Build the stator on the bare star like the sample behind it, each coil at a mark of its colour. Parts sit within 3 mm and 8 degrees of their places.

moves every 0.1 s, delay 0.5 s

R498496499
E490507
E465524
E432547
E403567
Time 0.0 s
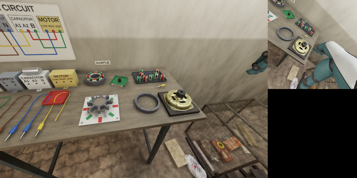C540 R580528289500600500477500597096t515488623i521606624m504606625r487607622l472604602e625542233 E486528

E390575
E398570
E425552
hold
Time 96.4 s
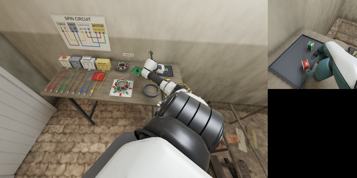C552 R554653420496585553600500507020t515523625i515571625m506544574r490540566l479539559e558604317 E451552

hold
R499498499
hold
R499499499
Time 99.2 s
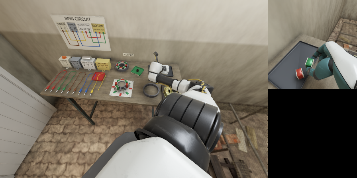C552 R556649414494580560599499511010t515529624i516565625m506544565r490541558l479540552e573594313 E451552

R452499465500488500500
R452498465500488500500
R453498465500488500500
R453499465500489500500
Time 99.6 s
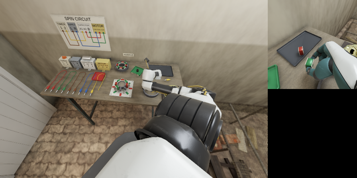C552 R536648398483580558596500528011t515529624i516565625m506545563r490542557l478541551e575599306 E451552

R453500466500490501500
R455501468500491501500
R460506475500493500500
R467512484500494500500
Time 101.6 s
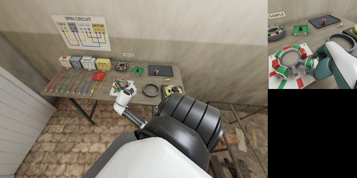C552 R485656367464580548579499561011t516529624i515565625m506545563r490542556l478542551e535632269 E451552

hold
hold
Rt501507499i501493499
Rt501500500i500499500
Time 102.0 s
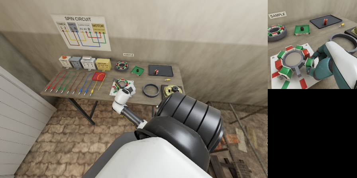C552 R483657370464580548579499561011t515530624i515565625m506545563r490542556l478542551e532632271 E451552

Rt500498500i500502500
Rt500496500i500504500
hold
Rt500497500i500501500m500500501r500500501l500500501
Rt500498500m500499505r500500503l500499504
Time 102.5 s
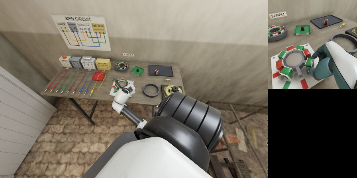C552 R483657370464580548579499561011t515529624i515566625m506545563r490542556l478542551e532632271 E451552

Rt500498500i500501500m500498507r500499504l500499503
Rm500499507r500498506l501498505
Rm500500505r500500504l501500503
R502499496m500501503r500500504l500500503
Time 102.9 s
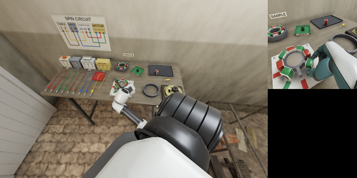C552 R483656370464580548579499561017t515526624i515569625m506545563r490542556l478542551e532632271 E451552

R507501490m500500502l500500502
R509502488t500505500i500495500m500500502r500499503l501499503
R506501492l501499502
R501500496i500495500
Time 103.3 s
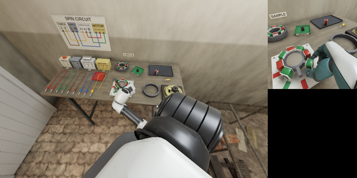C552 R483657370464580548579499561018t515523624i515570625m506543570r490541561l478540555e532632271 E451552

Rt500504500i500495500
R497500502i500495500
R495499505t500504500
R494498506t500503499i500496499m500500499r500500499l500500499
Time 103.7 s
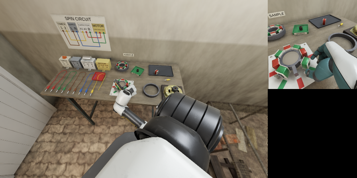C552 R486657367464580548579499561017t515524624i515570625m506543573r490541565l478539559e535632268 E451552

R495498505t500501500i500499500m500501500r501500500l501500500
R496499503t500502499i501496499l500500499
Rt500504499i501495499m500500497r500500497l500500498
R502493501t500503499i500497499m500500498r499500498l500500498
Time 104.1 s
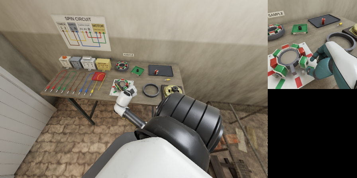C552 R486658367464580548579499561008t515530624i515563626m506543574r490540566l479539560e535632268 E451552

R509484502499500500500t500496501i500503500l501500500
R520482510497499498500t500489502i499511501m500500502r500500502l500500501
R531488523495499496500t500488501i499513501l500500502
R538494533493499494500
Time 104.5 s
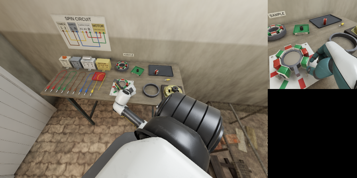C552 R484658369464580548579499561005t515532624i516560625m507544574r491540566l479539559e533632270 E451552

R541497537491498492500r500500501
R541498537490498491500
R541498538489498491500
R541498538489498491500
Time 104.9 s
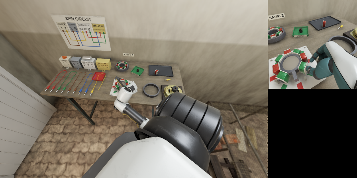C552 R489653371464581547579499562008t515530624i516562625m507544573r490540564l479539558e539631275 E451552

R542498538489498490500
R542499539489497490500
R542499540489497490500
R541499538490498490500
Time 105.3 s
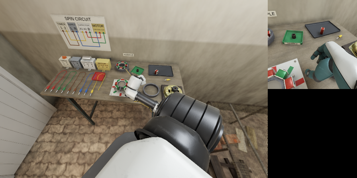C552 R506653385472589535577499564020t515523624i515571625m507544574r490540566l478539560e557619295 E451552

R539498536491498491500
R536499533493498493500
R531499528495499494500
R525500522497499495500
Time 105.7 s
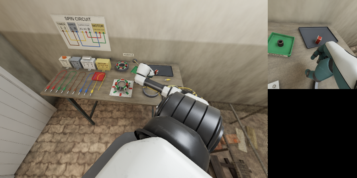C552 R525653401484597518574500567020t515522624i515571625m507544574r490540566l478539560e564604311 E451552

R518500516498499497500
R511500509
R504499503
hold
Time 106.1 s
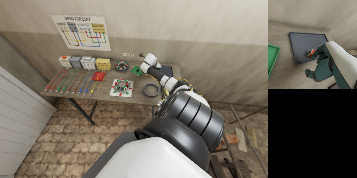C552 R542653417495600504572501569020t515522624i515571625m507544574r490540566l478539560e557600321 E451552

hold
hold
hold
R500506499500502499500
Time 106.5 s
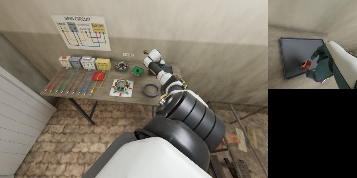C552 R552654425499600500571501570020t515522624i515571625m507544574r490540566l478539560e549599326 E451552

R500514499500504499500t500501500i500499500
R498515499t500505499i500495499r500500499l500500499
R498511498t500504500i500495500r499500500l501500500
R499506498t500509500i500496500r500500501
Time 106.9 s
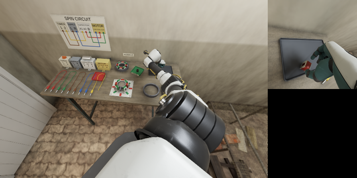C552 R552654425499600500571500570020t515522624i515571625m507544574r490540566l478539560e548599326 E451552

R500502498i500496500r500500501
Rt500498500i500498500
Rt500502499i501494499r500500499l500500499
Rt501508497i502489497m500500497r500500497l500500498
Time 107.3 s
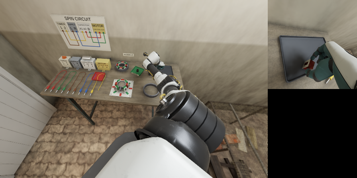C552 R552659425500600500574500568016t515525624i515568625m507544574r490540566l478539559e543600327 E451552

R500496498t501514496i502486496l501500497
R499484498i501488496m500500497r500500497
R498471497500498500500i501487496m500500497r500500497l501500497
R490467493500493500500m500500497r500500497
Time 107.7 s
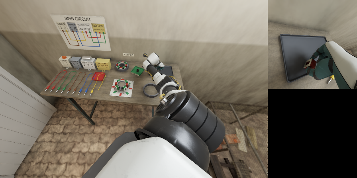C552 R552661425500600500574500568013t515527624i515566626m507544574r490540567l479539560e541601327 E451552

R480472487500487500500t501514497m500500497r500500497l500500498
R469480481500482500500m500500497r500500497l500500498
R463488477500479500500
R457492474500475500500m500500497r500501498l500501498
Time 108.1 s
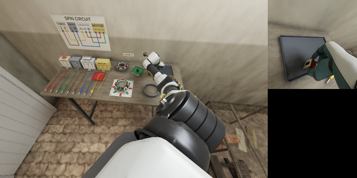C552 R552657425500600500574500568011t515528624i515564625m507544570r490540563l479539557e543600327 E451552

R453494473499472501500
R452494473499469501500
R455495473500468500500m500501498r500501499l500501499
R457495471500468500500
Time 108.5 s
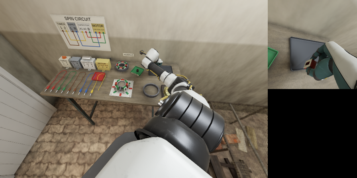C552 R542648419501600501558499582011t515528624i515564625m507544566r490540559l479539554e556598323 E451552

R460495470499468501500
R462495468499468501500r499501499l500501499
R465496467500468501500
R466496465500468501500
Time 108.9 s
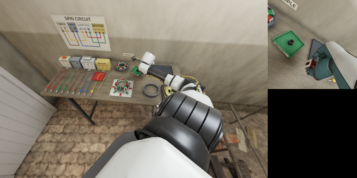C552 R523646409501600500520500598011t515529624i515564625m507544564r490541558l479540552e566596319 E451552

R467495464500468500500
R468495465500469500500
R469496466500471501500
R470496467499473501500
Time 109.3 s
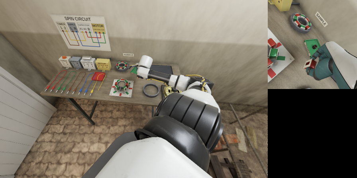C552 R506645396501600500474500596011t515529624i515564625m507545563r490542557l478541551e572590317 E451552

R470496468499474500500
R471496468500475500500
R471498469500477500500
R471504470500479500500
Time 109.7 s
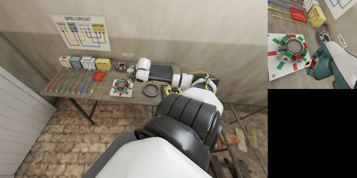C552 R493643381501600501433500574011t515529624i515564625m507545563r490542556l478542551e576585318 E451552

R472510474500480500500
R481519488500482500500
R491526501500485500500
R498527508500491500500
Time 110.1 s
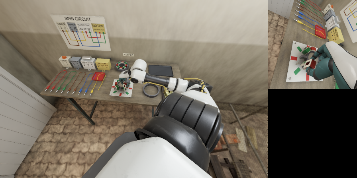C552 R481642367501600500411500545011t515529624i515564625m507545563r490542556l478542551e572594315 E451552

R500520509500496500500
R500510505500498500500
hold
hold
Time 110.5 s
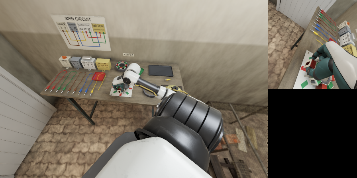C552 R472649359501600500402500518011t515529624i515564625m507545563r490542556l478542551e559610309 E451552

hold
R500498502499501499500
R500498504499501498500
R500498504
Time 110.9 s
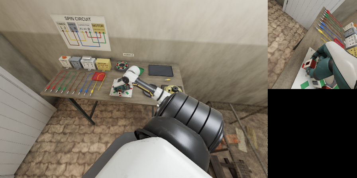C552 R471657362500600500401500511011t515529624i515564625m507545563r490542556l478542551e554614307 E451552

R500499503
R500498505
R500498506
R501498507
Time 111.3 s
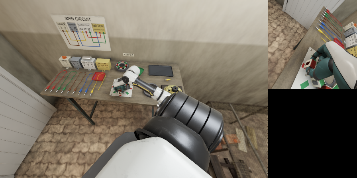C552 R472656363501600499401501512011t515529624i515564625m507545563r490542556l478542551e553614308 E451552

R501498507
R500498505
hold
hold
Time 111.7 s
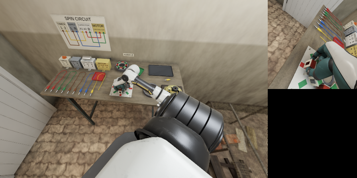C552 R472656365502600499401502512011t515529624i515564625m507545563r490542556l478542551e552614309 E451552

hold
Rt500507498i501494498
Rt501500500i500499500
Rt500498500i500502500
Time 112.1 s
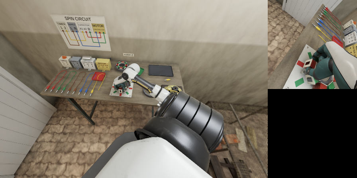C552 R472656368502600499401502512011t515529624i515565625m507545563r490542556l478542551e551613310 E451552

Rt500496500i500504500
Rt500496500i500504500
Ri500502500m500500501r500500501l500500501
Rt500498500i500501500m500499505r500499504l500499504
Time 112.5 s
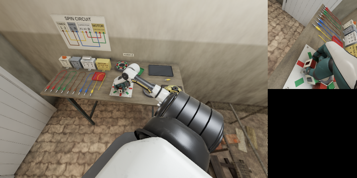C552 R472656368502600499401502512012t515528624i515565625m507545563r490542556l478542551e551613310 E451552

Ri500501500m500498507l500499503
Rm499498508r500499507l501498505
Rm499500506r500499505l500500503
R499500495m500500502r500500504l500500503
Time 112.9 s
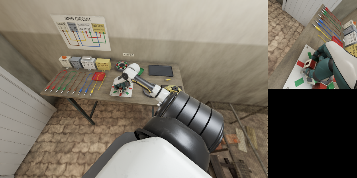C552 R472656368502600499401502512018t515524624i515569625m507545563r490542556l478542551e551613310 E451552

R499501488m500501502r500500502
R499502486t500505500i501490500m500501502l501499503
R499501491l501499502
R499501496t500505500i500495500m500500501
